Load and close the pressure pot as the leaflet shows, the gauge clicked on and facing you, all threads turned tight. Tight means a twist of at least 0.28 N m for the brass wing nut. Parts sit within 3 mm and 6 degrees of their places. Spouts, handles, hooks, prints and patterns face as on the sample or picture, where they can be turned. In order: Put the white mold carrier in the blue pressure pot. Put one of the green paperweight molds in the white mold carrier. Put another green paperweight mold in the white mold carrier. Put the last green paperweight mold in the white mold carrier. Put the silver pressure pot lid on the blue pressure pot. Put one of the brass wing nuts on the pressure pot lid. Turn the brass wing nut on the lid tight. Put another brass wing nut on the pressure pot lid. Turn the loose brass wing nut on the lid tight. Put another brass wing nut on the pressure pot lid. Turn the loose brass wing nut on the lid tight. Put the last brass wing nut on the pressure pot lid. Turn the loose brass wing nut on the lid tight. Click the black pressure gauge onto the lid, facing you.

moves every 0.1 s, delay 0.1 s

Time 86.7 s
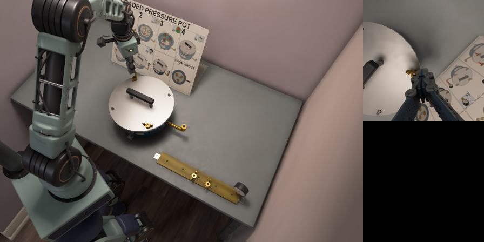C562 R451728432500600499453500588000e439603365

R500487489
R498493480
R499497484
hold
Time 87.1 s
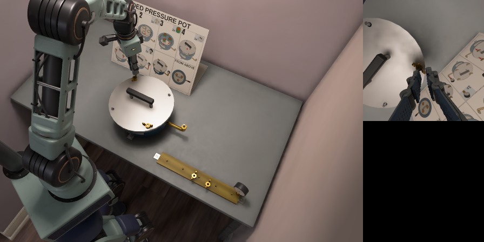C562 R451723427500600500453500588028e438599359

hold
hold
hold
hold
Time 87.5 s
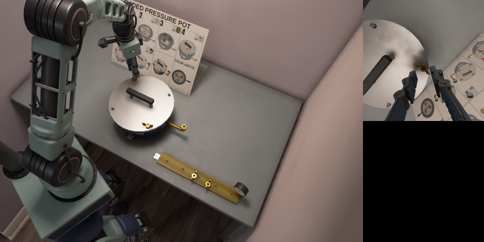C562 R451723427500600500453500588032e438599359

R500504500
R500508500
R500512500
R500514500
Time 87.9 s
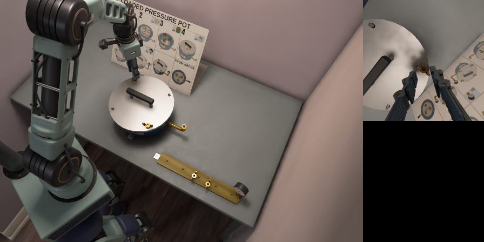C562 R451726427500600500453500588032e438600360

R500513500
R500510500
R500505499
hold
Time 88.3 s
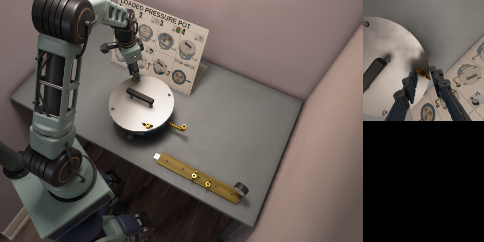C562 R451731426500600500453500588032e439601363

hold
R500500500500500500477
hold
hold
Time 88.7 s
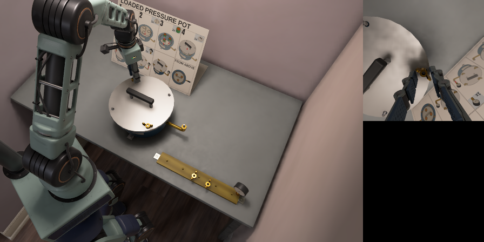C562 R451731426500600500453500588023e439601362

hold
hold
hold
R500500500500502500500
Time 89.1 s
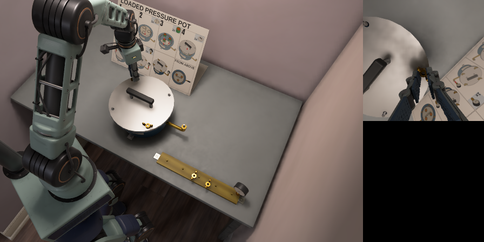C562 R451731426500600500453500588016e439601363

R500500500500515500500
R500500500500529500500
R500500500499536500500
R500500500499538500500
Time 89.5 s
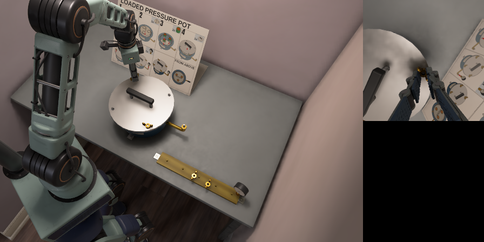C562 R451731426500600500486500599016e436601363

R500500500500538500500
R500500500500535499500
R500500501499521499500
R500500501500508500500
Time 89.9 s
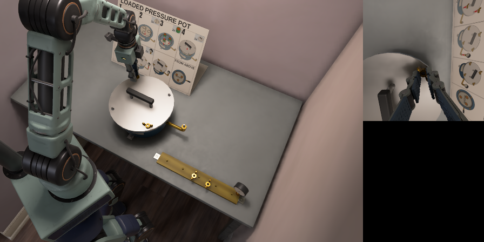C562 R451731426500600500533500594016e432601365

hold
hold
R500500501500519500500
R500500501500535500500
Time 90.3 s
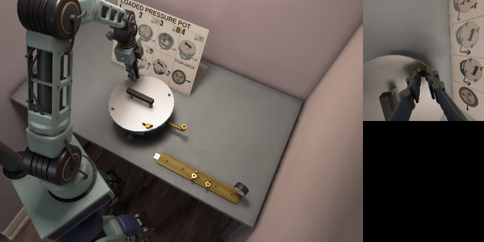C562 R451731426500600500544500590016e431601365

R500500501500526500500
R501500501500510500500
hold
hold
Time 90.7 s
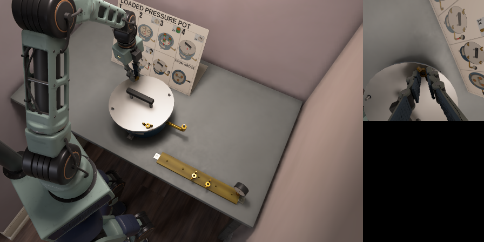C562 R451731426500600500564500577016e429601366

R501500501500519500500
R500500501500535499500
R500500501500526499500
R501500501501510499500
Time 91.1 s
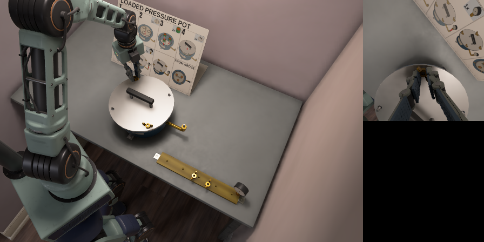C562 R451731426500600499585501552016e427601367

hold
hold
R501500501500519500500e499500501
R500502501500535500497
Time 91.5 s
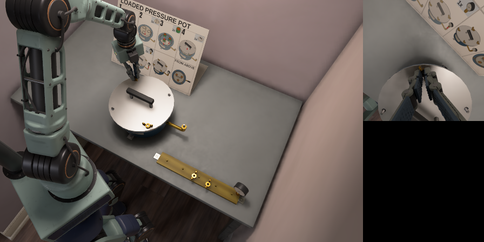C562 R451730426500600500591500541008e426601367

R500501501500526500500
hold
R501501501500502500500
hold
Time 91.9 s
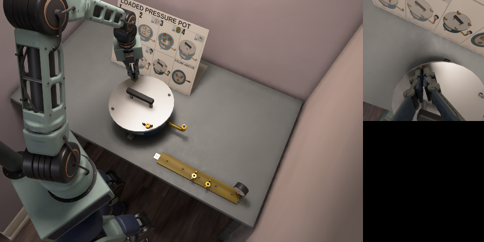C562 R451730426499600500598501518003e425601367

hold
R500500500500500500500
R500500500500500500506
hold
hold
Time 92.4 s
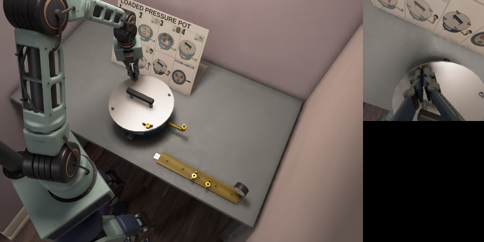C562 R451730426499600500598501517003e425601367

hold
R500500500500500500526
hold
hold
hold
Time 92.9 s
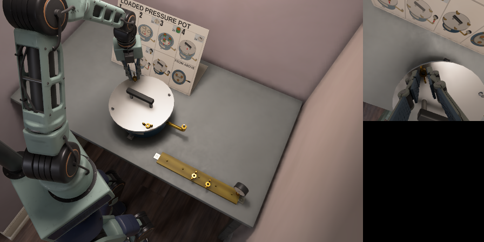C562 R451730426500600500598501517032e425601367

hold
R500500500
R500498500
R500492501
R500488501500495500500
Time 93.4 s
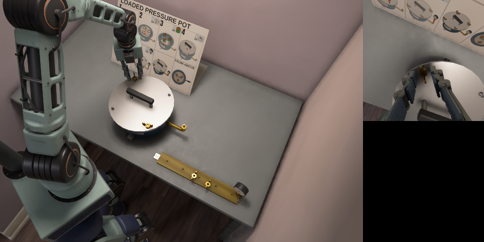C562 R451729426499600500598501517032e425601367

R500490500500485500500
R501495500500476500500
R501497500500470500500
R500498500500467500500
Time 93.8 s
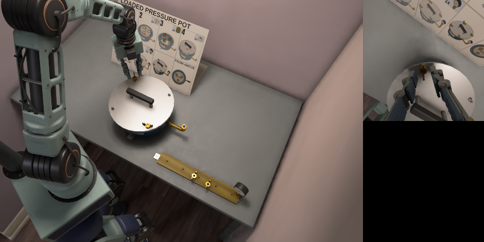C562 R451726427500600499588501548032e426599364

R500499500500466500500
R500499500500466500500
R500499500500466500500
R500499500500468500500
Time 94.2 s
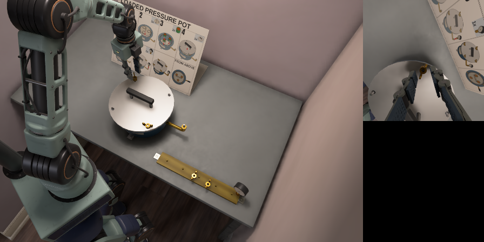C562 R451726426500600499553501585032e430599363

R500499500500474501500
R500499500500479501500
R500499500500481500500
R500500500500481500500
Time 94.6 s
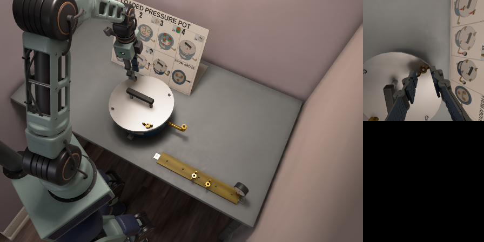C562 R451725426500600499521501598032e432599362

R500500500500480500500
R500500500500481500500
R500499500500481500500
R500499500500482500500
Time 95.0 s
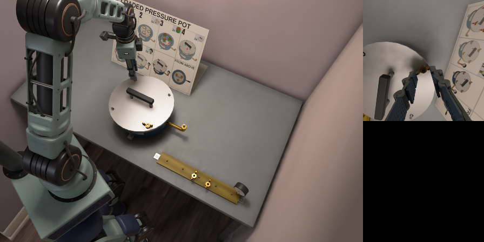C562 R451725426500600499492501600032e434599362

R500499500501481500500
R500500500501481500500
R500499500500481500500
R500500500499481500500
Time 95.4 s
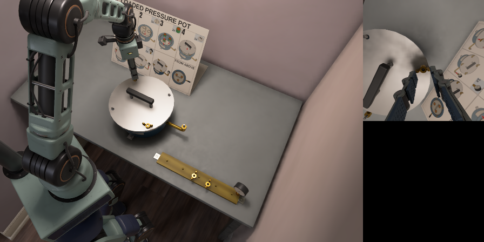C562 R451725426501600500464501593032e435599360

R500500500500481500500
R500500500500484500500
R500499500
R500500500500498500500
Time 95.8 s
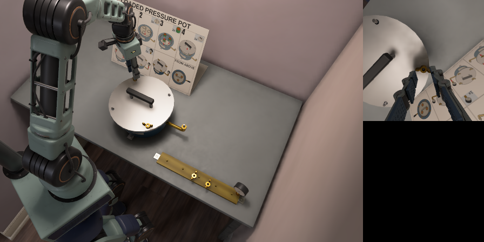C562 R451725426501600499444501583032e437599360

hold
hold
R506500502500500500468
R512500503
R516503503
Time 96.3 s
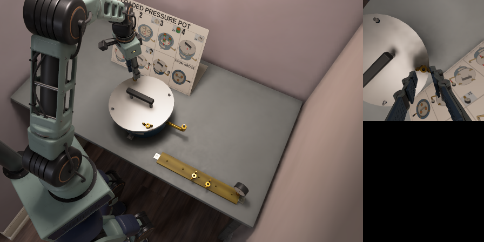C562 R452725427501600499444501583030e438600361

R516507502
R510511501
R503512498
R497508487
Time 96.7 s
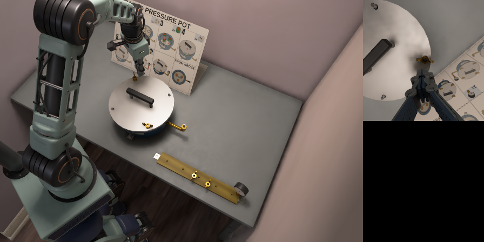C562 R458728428501600499444501583000e441602363

R491503476
R481500479
R472500490
R471500505
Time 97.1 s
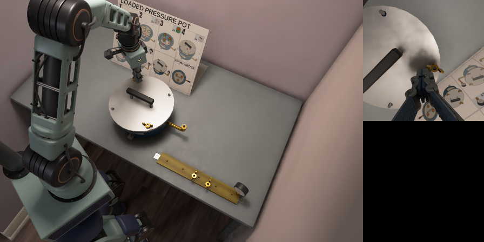C562 R452729420501600500444501583000e437598359

R476500518
R488501528
R502501531500500501500
R519500525
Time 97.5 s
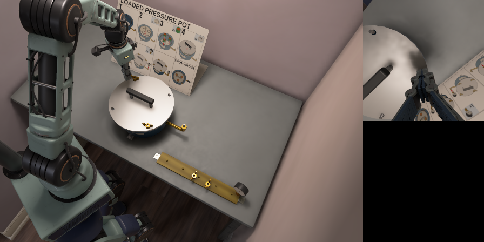C562 R444730428501600499444501583000e435602365

R529500514
R531500498
R526501484e513497489
R514500474e507490483
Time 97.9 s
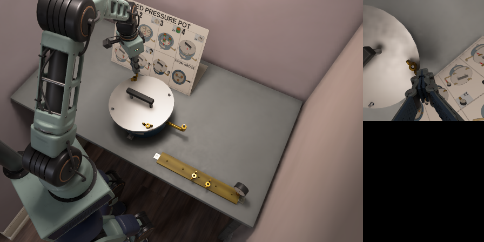C562 R455730432500600499444501583000e441603365

R501500469
R485500477
R476499487
R481492495
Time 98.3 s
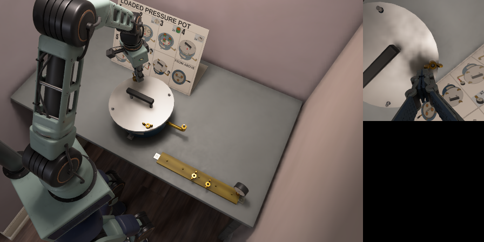C562 R454730421500600500444500583000e439599359

R492486501499500500532
R501487511
R502493520
R501498516
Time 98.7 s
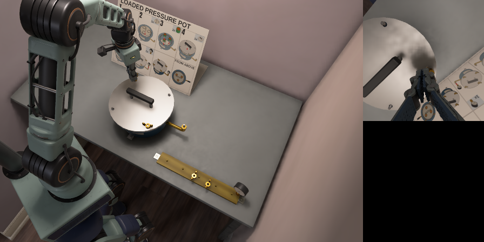C562 R451725424500600499444501583012e437598359

hold
hold
hold
R500500501
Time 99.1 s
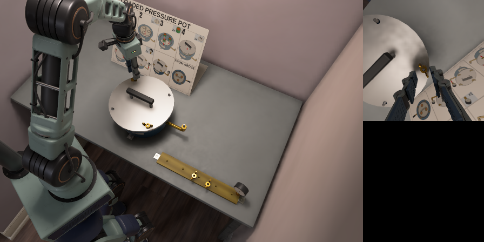C562 R451725426500600499444501583032e438599360

hold
hold
hold
R500504500
R500508500
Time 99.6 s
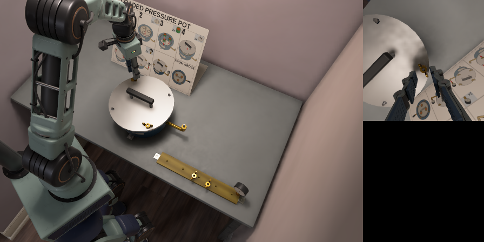C562 R451725427500600499444501583032e438599361

R500512500
R500514500
R500513500
R500510500
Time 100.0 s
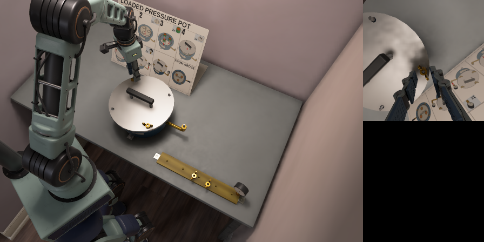C562 R451730427500600499444501583032e439601363

hold
hold
R500500500
R500500500501500500477
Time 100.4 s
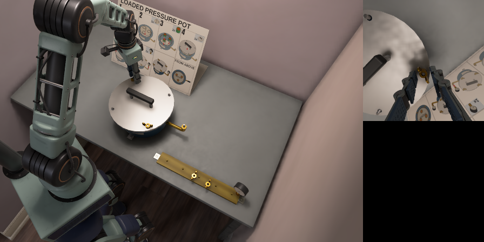C562 R451732427500600499444501583032e439602364

hold
R500500500500500500500
hold
hold
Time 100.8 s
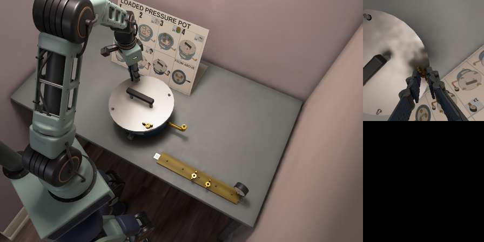C562 R451732427500600500444501583016e439602364

hold
R500500500500509500500
R500500500500526500500
R500500500500537500500
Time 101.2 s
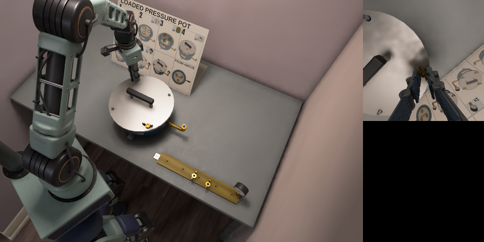C562 R451732427500600499453501588016e438602364

R500500500500541500500
R500500500500541500500
R499500501500542499500
R499500501500533499500
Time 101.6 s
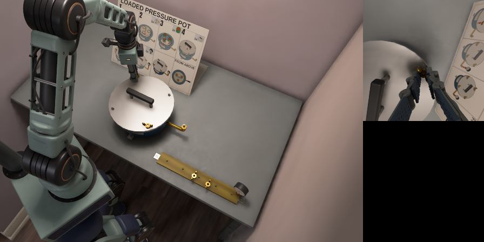C562 R451732426500600500512500599016e432601366

R500500501500516500500
hold
hold
R500500501500519500500
